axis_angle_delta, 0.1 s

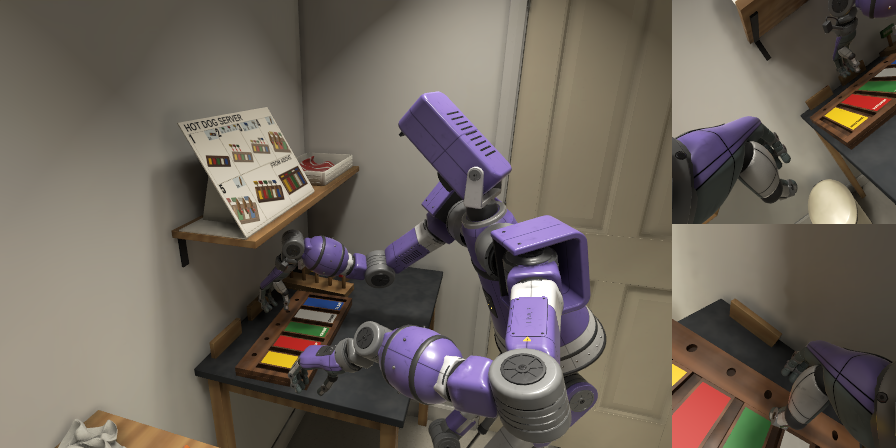R 591 -284 89, -22 12 -97, 88 -41 -25, 51, tips 15 22 124, 21 89 125, 4 87 126, -12 74 122. L 505 147 142, 22 -13 -97, -84 48 -26, 25, tips 15 -27 124, 21 -67 125, 4 -67 126, -13 -67 122. Base. Camera 523 907 792, -9 -94 -34, -99 11 -2

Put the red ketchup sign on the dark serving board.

right position: -2.3 -1.8 1.2; rotation: 0.14 -0.98 -0.13 3.9; gripper: 4.3; thumb: 0.0 0.2 0.0; index: 0.0 -0.5 0.0; middle: 0.0 -0.5 0.0; ring: 0.0 -0.5 0.0
left position: 0.0 0.0 0.0; gripper: 2.5; thumb: 0.0 0.0 0.0; index: 0.0 0.1 0.0; middle: 0.0 0.0 0.0
base: 0.0 0.0 0.0
